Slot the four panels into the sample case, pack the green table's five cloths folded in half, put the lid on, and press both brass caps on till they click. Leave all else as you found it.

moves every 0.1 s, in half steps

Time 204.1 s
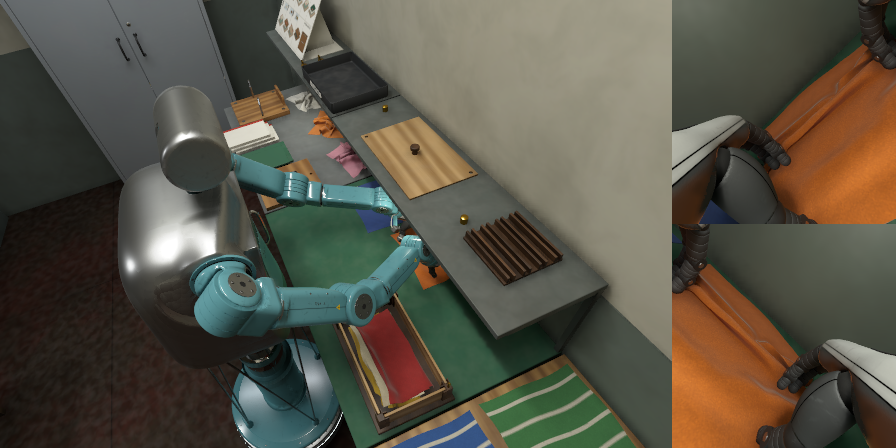C547 R552764432501600500593499536049t515520624i521581626m504588625e483699368 L536765474500600500407500464059t515493625i521423625m505414625e442702474

Ri500501500 Lt502469496i500517497m500510499
Rt500499500 Lt502478496i500511498m500510499
Lt500511501i501486502m500500501
Lt499523502i501479502m499492501
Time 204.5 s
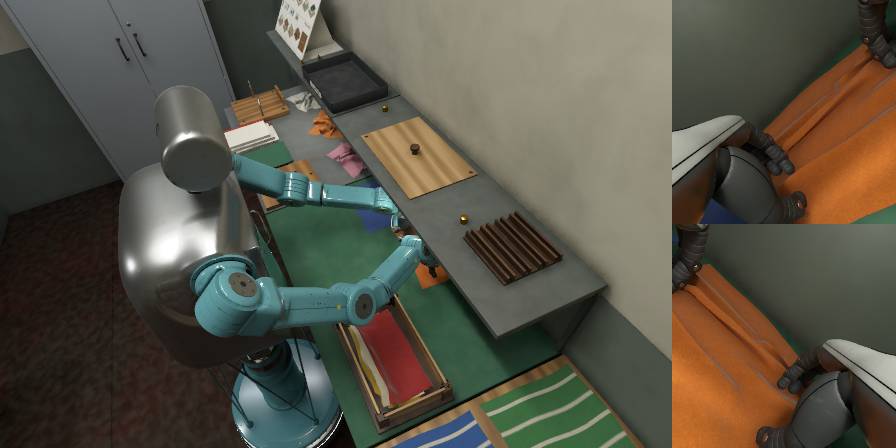C547 R552764432500600500593499536050t515519624i521581626m504587625e484699368 L536765474500600500407500464034t516475623i521430624m505422624e442702473

Lm499490501
Lt499516500i500486500m499490501
Lt499512500i500494500
Lt500510500i500499500m500495501
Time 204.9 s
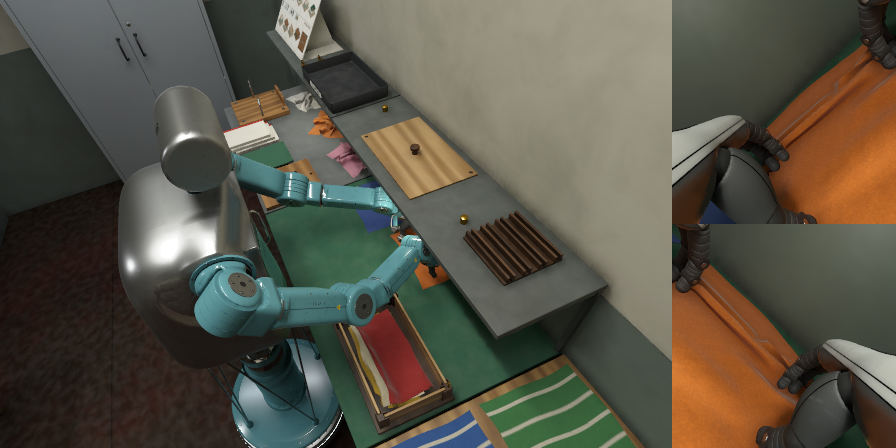C547 R552764432501600500593499536050t515519624i521581626m504587625e484699368 L536765474501600500407501464065t515494624i521413625m504414625e442702474

Lt500506500
hold
Lt500501500
Lt500499500
R497506497 L496506500
R491506495 L491506499t500498501
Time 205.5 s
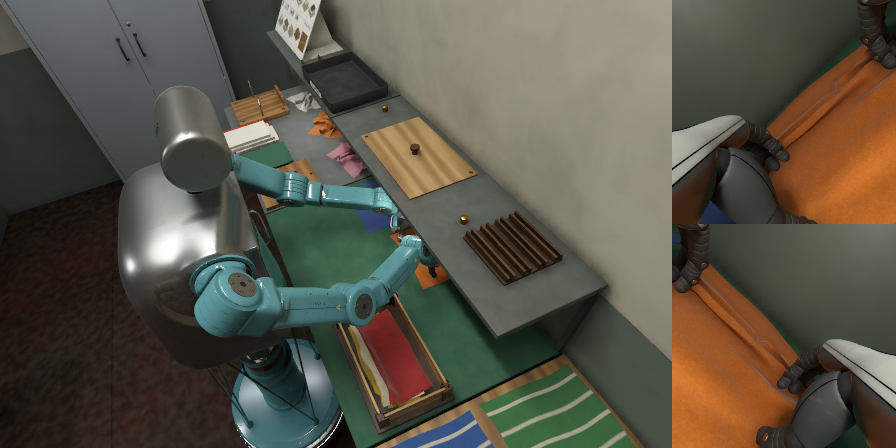C547 R552764432501600500593499536049t515520624i521581626m504587625e483699368 L535765474501600501407501464068t515496624i521414625m504414625e441702474

R484506494 L484506498t500497501
R478506494 L479506496
R473506492 L472506495m501500500
R470506491 L466508492m501502500
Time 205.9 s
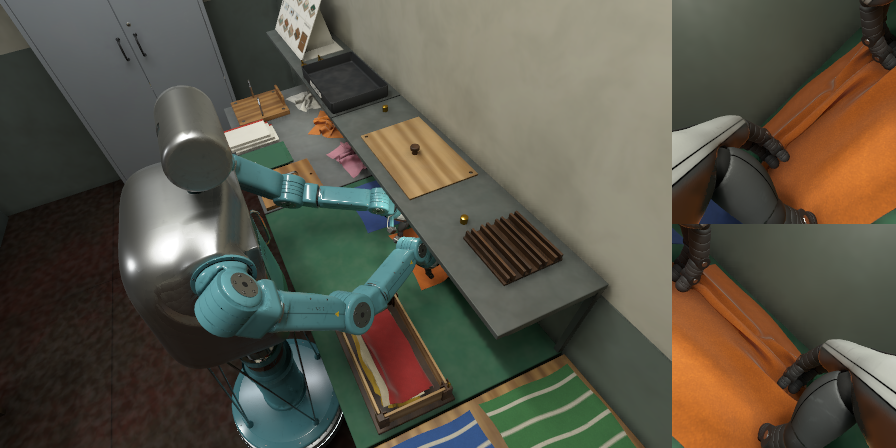C547 R548764431501600501593499535047t515522624i521582626m504588625e481703364 L532764473501600500407501464063t516489625i521414625m504410626e438705475

R468506490 L464508491t499504499m500503500
R464506491 L464508491t499505499m500504500
R463506489 L464508491t499507499
R465506489 L464506491m500504499
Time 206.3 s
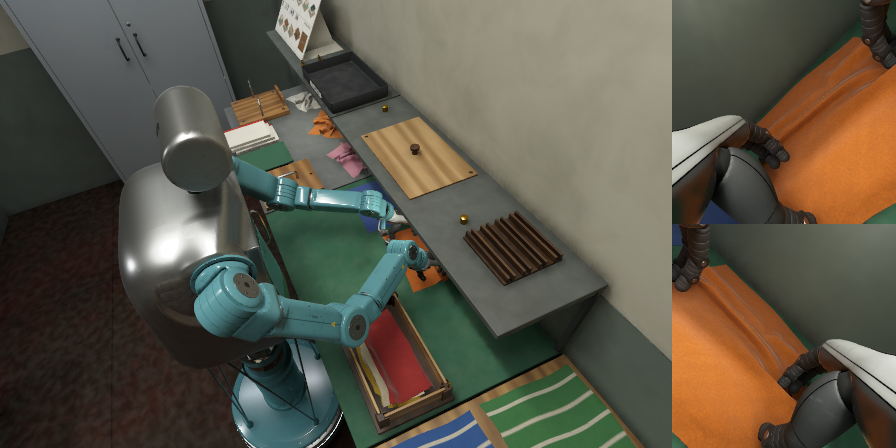C547 R541764429501600501594499535047t515523623i521582626m504588625e478707359 L526765471501600500407501464064t515491624i521414625m505411626e431709477

R468506490 L466506492m500505499
R471504493 L471506493t500503500m499505499
R475506493 L474506494
R480506493 L478506494m500500501
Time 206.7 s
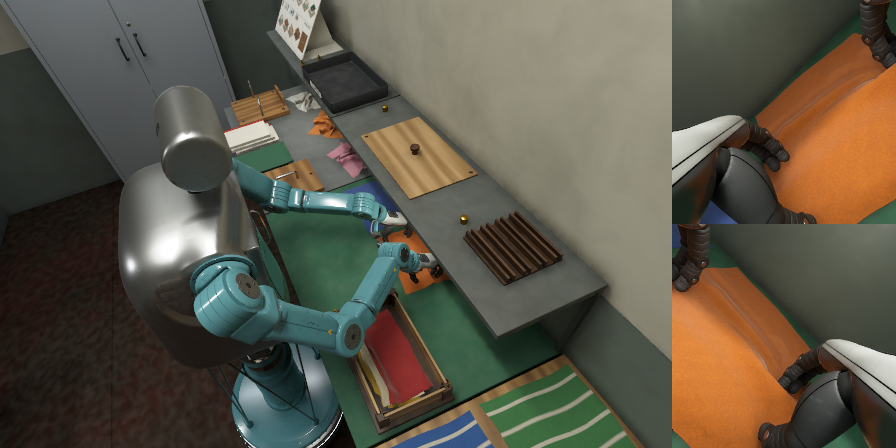C547 R536764428501600501594499535047t515523623i521582626m504588625e475710356 L520765470501600500407501464062t515491624i521414625m504416625e426712478

R485506495 L485506495
R490506498 L490506498t500505500
R493506499 L493506499
hold
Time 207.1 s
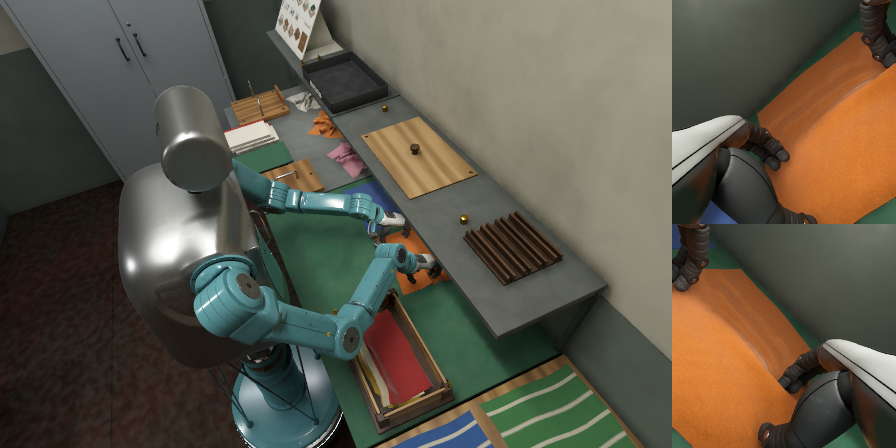C547 R534764427501600500594499535047t515523623i521582626m504588625e474711355 L518765470501600501407501464064t515492624i521414625m504413626e424713479

hold
Lm500502499
R497504497t500496501 Lt500499500i500503500m500503499
R497498497t500494501m500498500 L496500500t500496500i500504500m500501499
R497492499t500491501i501500500m500496500 L497492499t501488500i499509500m500503500
R503484501t500490500i500501500m500496500 L502482499t501482499i499512500m500506500
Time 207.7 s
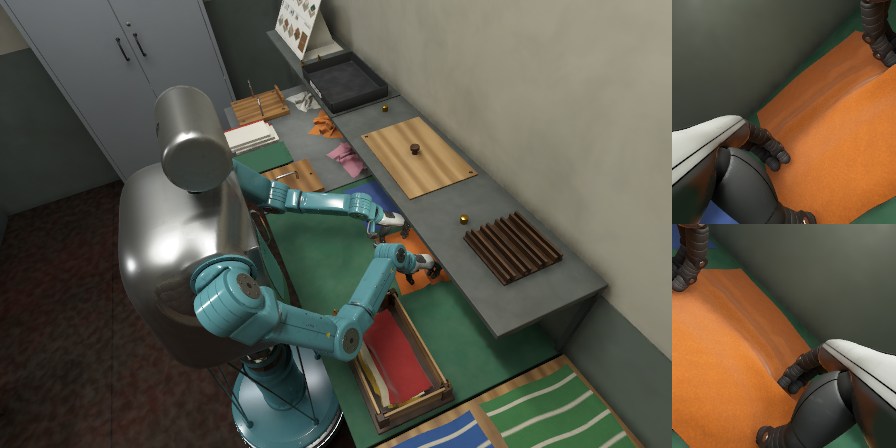C547 R534764427500600500594499535051t515518624i521582626m504586625e474711354 L518764470500600500407500464056t515488624i521418625m504416625e424713479

R509480501m500497500 L512478502t500501500i500499500m500502500e510492509
R519482503 L528482505e526484504
R528488505t500498500 L543488510
R522494506 L534494508
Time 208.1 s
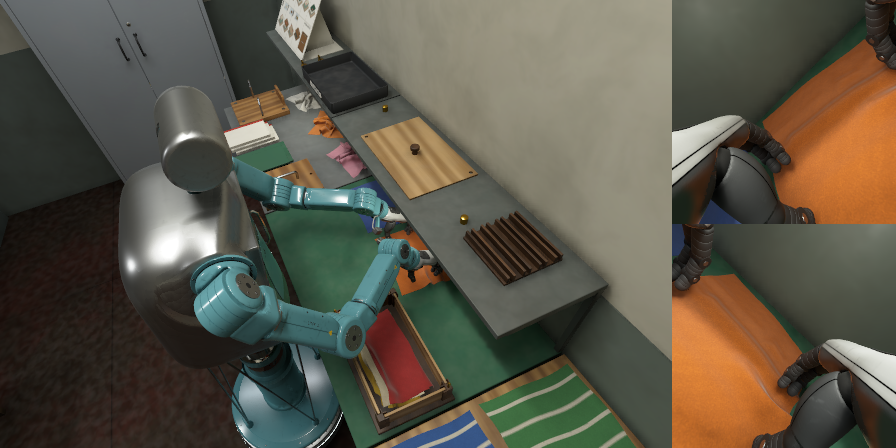C547 R537760428500600500594500535057t515511624i521583626m504584625e476709356 L523760471500600500407500464054t515487624i521418625m504418625e429710479

L512498504t500502500
hold
Rt500501500
R510502502500504500500t500506500i500495500m500495500 L512502504
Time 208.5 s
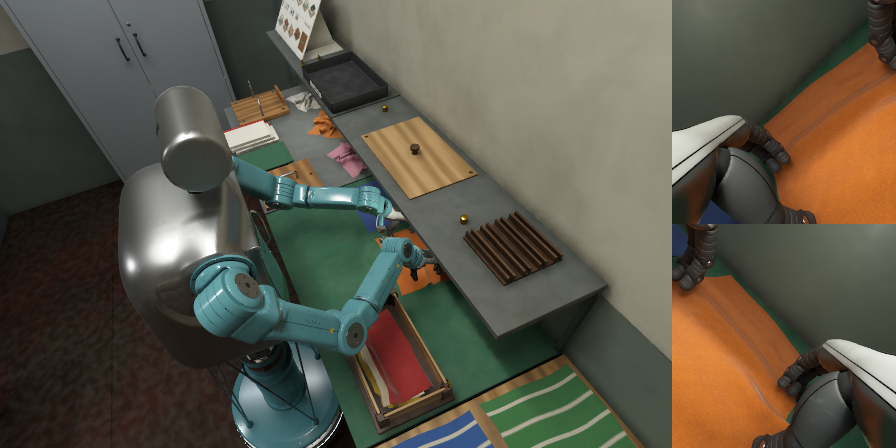C547 R538760428501600500594499535058t515511624i521583626m504583625e477709356 L525760471500600500407500464056t515489624i521417625m504418625e430709479

R526502506500508500500 L532502510500502500500
R532502510500512500500m500495500 L545502514500506500500
R529508507500514500500t500501500i500499500m500499500 L544508512
R518512506500512500500t501508499i500495499m500498499 L532512508499504498500
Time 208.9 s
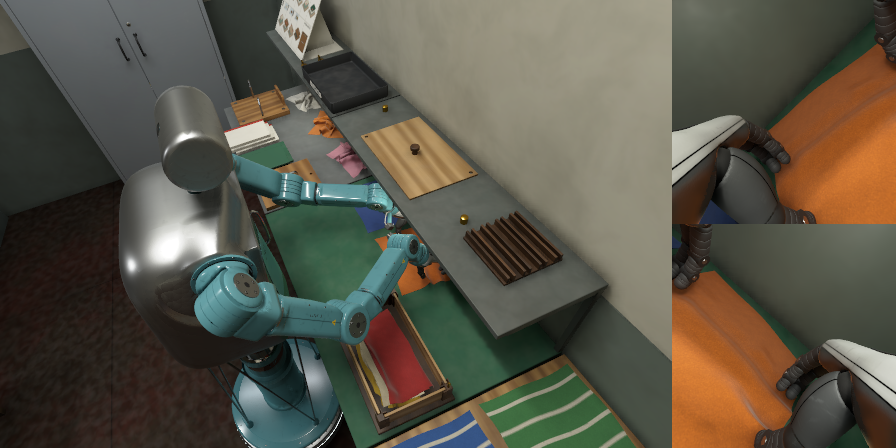C547 R544761429500600500596500528047t515516624i521578626m504578625e479706362 L533761474500600500406500467057t515489624i521417625m504418625e438704477

R510514502500508500500t500501500i500498500m500498500 L518514506
R503512503t500505500i500496500 L507512501
R500512500500502500500t500498501i500501501 L503512501
R499510498i500501500 L500510500
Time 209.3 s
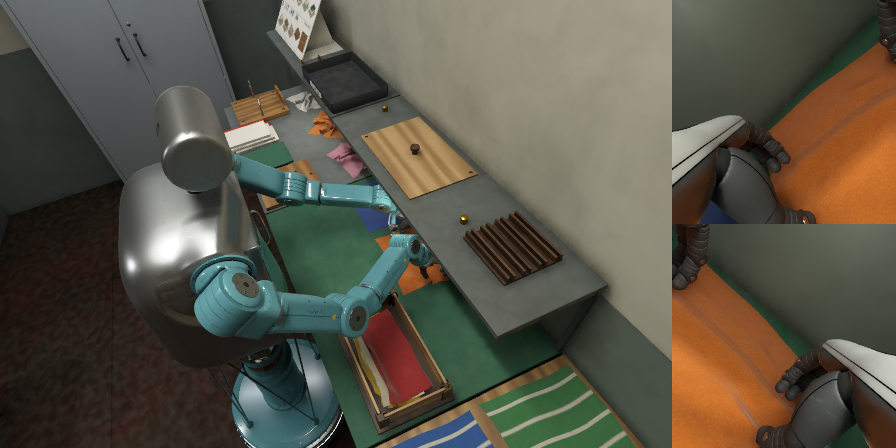C547 R545764430500600500597500524041t515520624i521575626m504577625e479705365 L535764474500600500405500468057t515489624i521417625m504418625e440702475

R500508500 L500508500
R500506500t500498500 L500506500
hold
hold
Lt502490500i500509500m500509500
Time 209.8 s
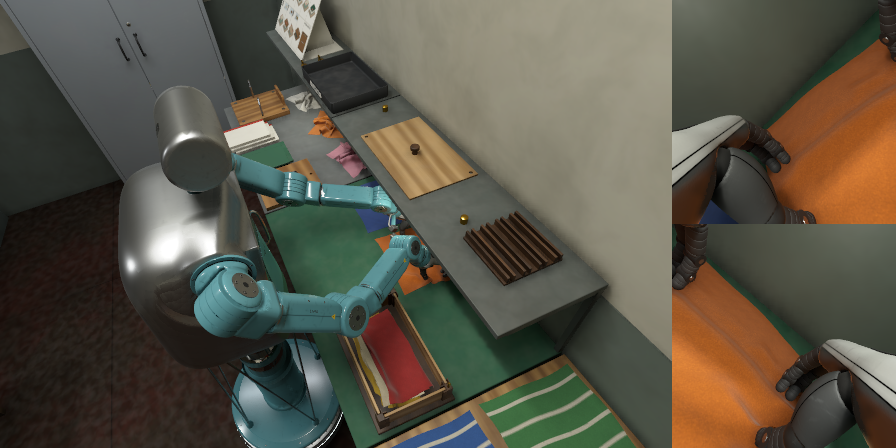C547 R545764430500600500597500524043t515518624i521576625m504576625e479705365 L535765474501600500405501468057t515489624i521417625m504418625e441702475

Lt502485500i500509501m500508501
Rt500498500 Li500509501m500508501
Li500509500m500509500
hold
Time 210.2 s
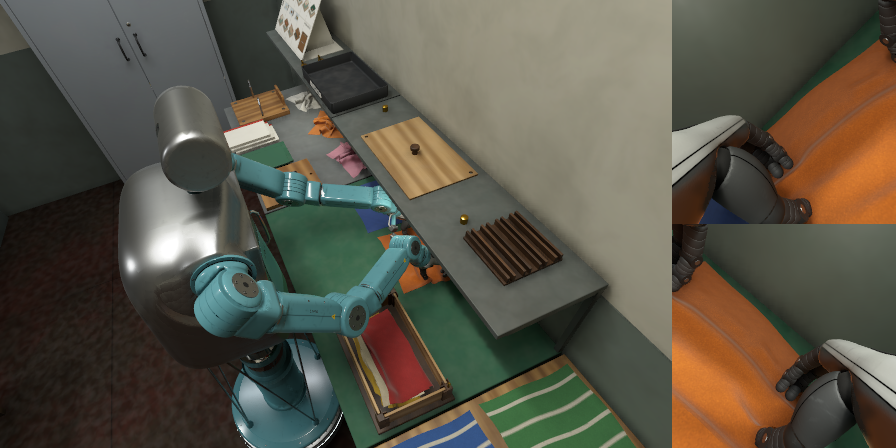C547 R545764430500600500597500524043t515518624i521576625m504576625e479705365 L535764474501600500405501468035t517477624i521426626m504427626e441702475

hold
Rm499500500
Li500502500
Ri501500500
Rm500500501
hold
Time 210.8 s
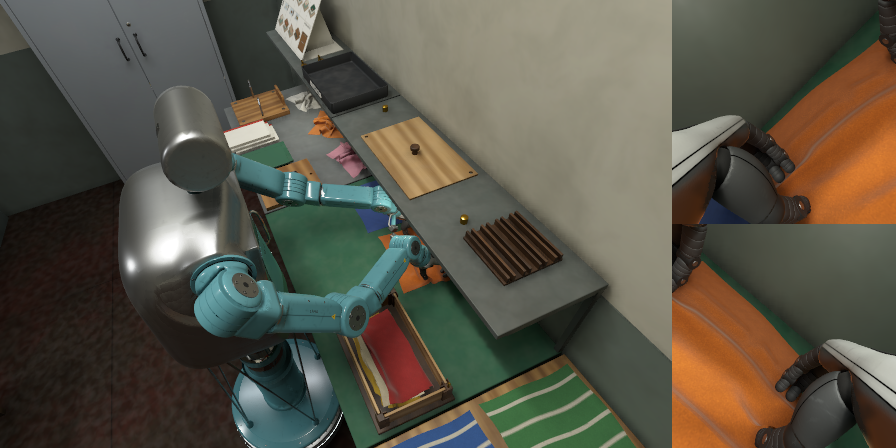C547 R545764430500600500597500524044t515517624i522576625m504576626e479705365 L535765474501600500405501468029t517475624i521431626m504432625e441702475

hold
Rt502511500i500492500m500491500
hold
Ri500492500m500490500
Ri499494500
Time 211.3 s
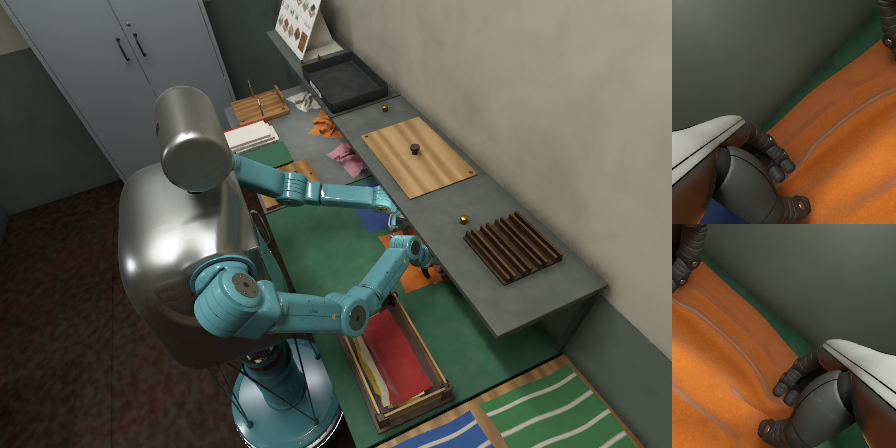C547 R546764430500600500597499524027t516526624i522568625m504569626e479705365 L535765474501600500405501468029t517475624i521431626m504432625e441702475

Rt500503500
hold
Ri500499500
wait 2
Lt501489500
Lt501486499
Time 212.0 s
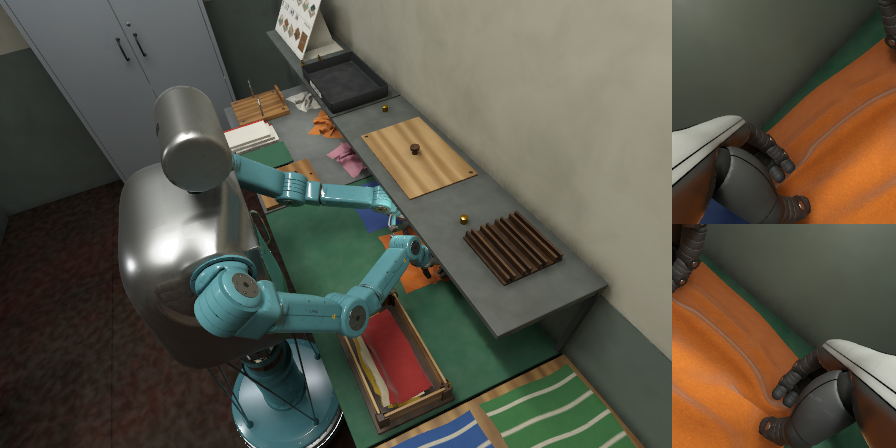C547 R546764430501600500597499524023t517528625i521565625m504568626e479705365 L535765474501600500405501468028t517475625i521431626m504432625e441702475

Lt501485499
Lt502482497
Lt502485497
Lt502490498
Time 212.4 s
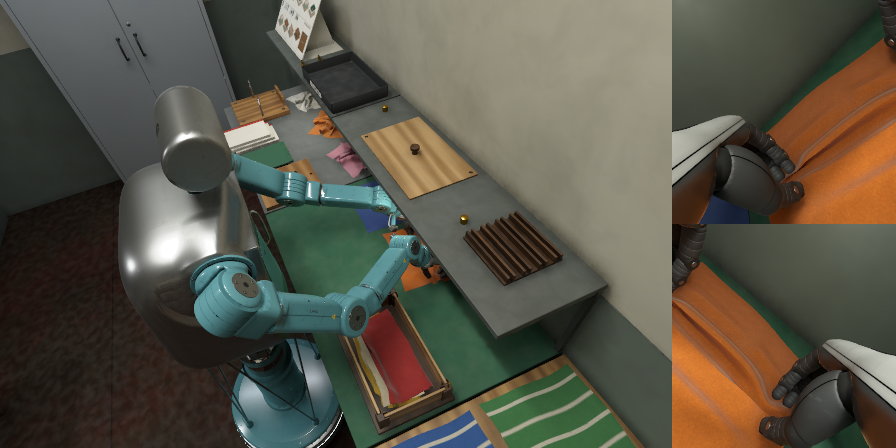C547 R546764430500600500597499524023t517528625i521565625m504567626e479705365 L535765474501600500405501468010t519458623i521433625m504432625e441702475

hold
hold
hold
Rt500508500
Rt501515498
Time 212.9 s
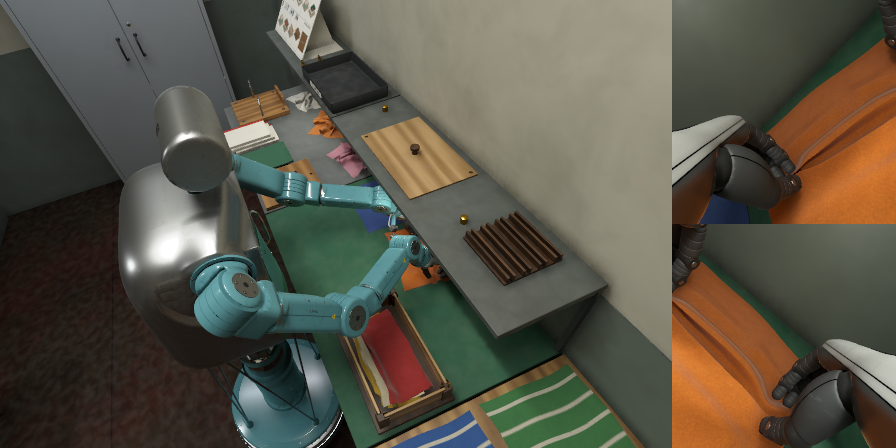C547 R546764430500600500597499524022t517529625i521565625m504567626e479705365 L535765474501600500405501468005t520453622i521433625m504432625e441702475

Rt502515498
Rt502514497
hold
hold
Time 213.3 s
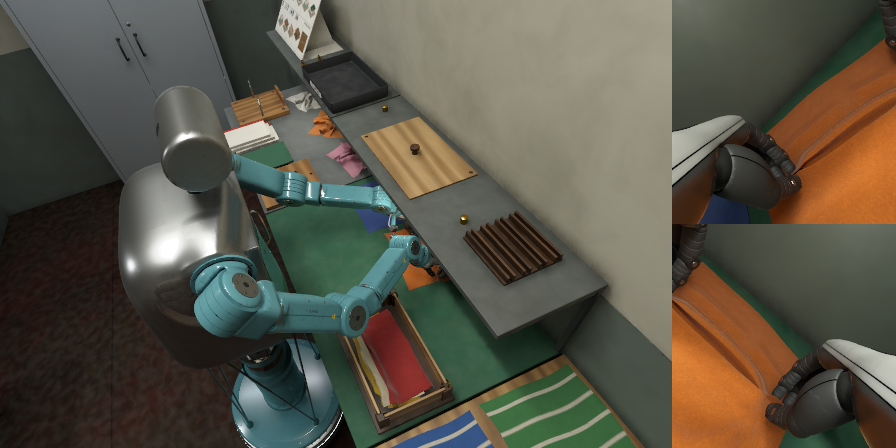C547 R545764430500600500597500524006t518544623i521564625m504566626e479705365 L535765474501600500405501468005t520453622i521433625m504432625e441702475

hold
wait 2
Lt500499499i500507500m499507501
hold
Lt500499499m500507501
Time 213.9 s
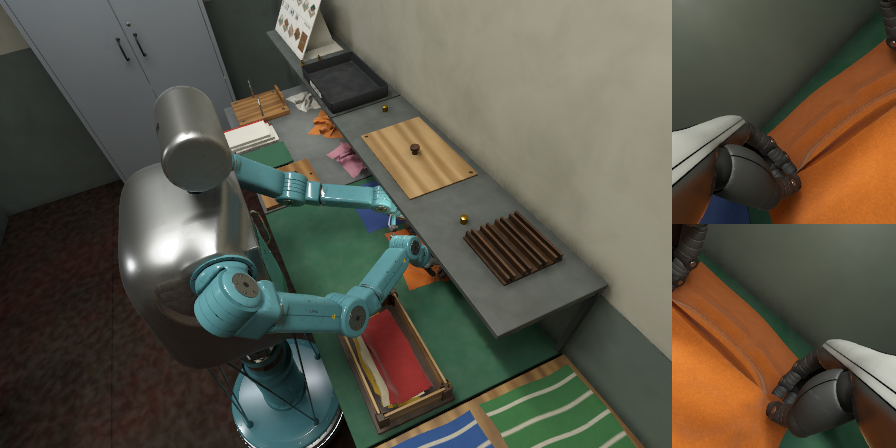C547 R545764430500600500597500524005t518544622i521564625m504565626e479705365 L535764474501600500405501468001t520453622i521437626m504437626e441702475

Li500507500m500508500
Li500507500m501509499
Li500507499
Li500507499
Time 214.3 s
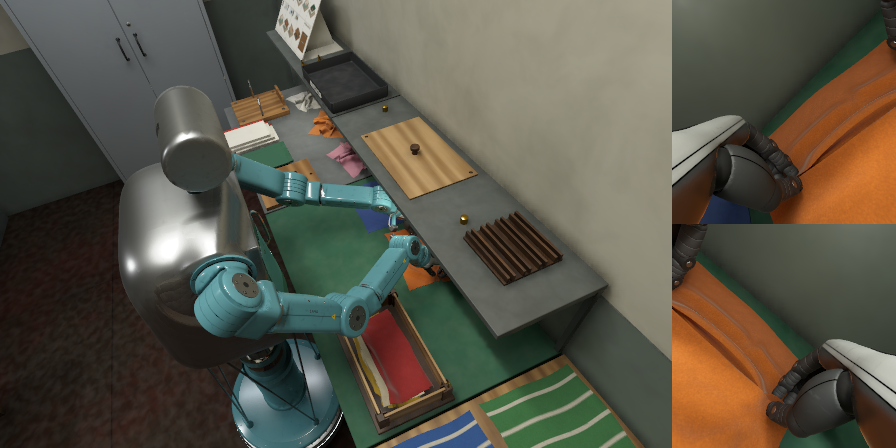C547 R545764430500600500597500524005t518544622i521564625m504565626e479705365 L535764474501600500405501468000t520455622i522440627m504443626e441702475

hold
hold
hold
Rt500502499i501493500m500491499
hold
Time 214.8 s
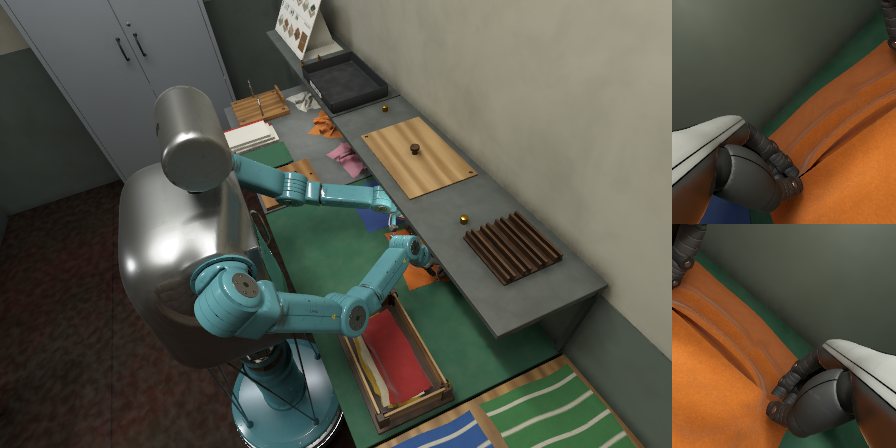C547 R546764430500600500597499524002t518545622i522562626m504563626e479705365 L535764474501600500405501468000t520456623i522441627m504444626e441702475

Ri500493500m500491499 Li499505498
Ri499491498m501492498
hold
Rt500502500
